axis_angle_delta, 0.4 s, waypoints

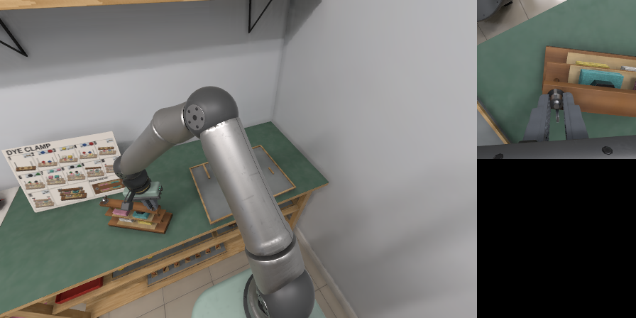R 477 276 915, 0 1 -100, 33 94 1, 14. Base. Camera 6 118 1550, 64 -28 -71, -39 -92 0

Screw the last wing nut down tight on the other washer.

position: 0.0 0.0 -0.1; rotation: 0.00 0.00 -1.00 53.2; gripper: 0.0
base: 0.0 0.0 0.0
